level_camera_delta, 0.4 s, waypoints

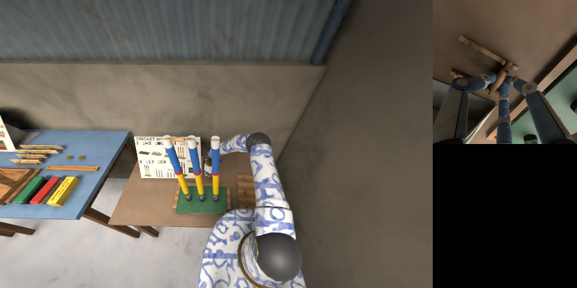R -34 895 506, 1 100 0, -2 0 -100, 8, tips 0 -25 146, 5 0 147, -5 0 147. Base. Camera 917, 0 75 66, 100 0 0

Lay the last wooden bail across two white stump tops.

R502458499500500500506t500514494i480491487m520491487 B500500500
